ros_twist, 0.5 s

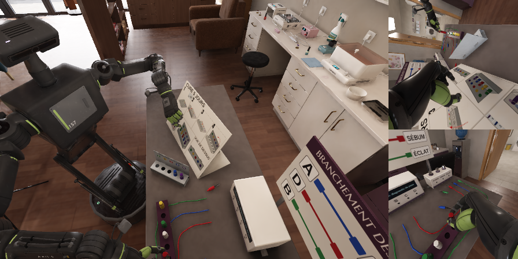R 685 -257 127, 29 57 -77, 89 -45 1, 2, tips 15 35 124, 16 59 125, 7 45 63, -10 42 56, -22 42 51. L 460 242 178, 53 22 -82, -37 93 1, 24, tips 15 -20 124, 15 -74 126, 7 -43 74, -10 -40 66, -21 -39 59. Base. Camera 804 -276 842, -29 58 -76, 89 45 0

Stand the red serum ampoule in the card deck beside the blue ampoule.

right_twist: {linear: {x: -0.092, y: 0.118, z: 0.055}, angular: {x: 0.01, y: 0.01, z: 0.02}}
right_gripper: {position: 0.000}
right_thumb: {thumb_x: 0.000, thumb_y: 0.000, thumb_z: 0.000}
right_index: {index_x: 0.000, index_y: 0.000, index_z: 0.000}
right_middle: {middle_x: 0.000, middle_y: 0.000, middle_z: 0.000}
right_ring: {ring_x: 0.000, ring_y: 0.000, ring_z: 0.000}
right_little: {little_x: 0.000, little_y: 0.000, little_z: 0.000}
left_twist: {linear: {x: 0.000, y: 0.000, z: 0.000}, angular: {x: 0.00, y: 0.00, z: 0.00}}
left_gripper: {position: 0.024}
left_thumb: {thumb_x: 0.000, thumb_y: 0.000, thumb_z: 0.000}
left_index: {index_x: 0.000, index_y: 0.000, index_z: 0.000}
left_middle: {middle_x: 0.000, middle_y: 0.000, middle_z: 0.000}
left_ring: {ring_x: 0.000, ring_y: 0.000, ring_z: 0.000}
left_little: {little_x: 0.000, little_y: 0.000, little_z: 0.000}
cmd_vel: {linear: {x: 0.000, y: 0.000}, angular: {z: 0.000}}
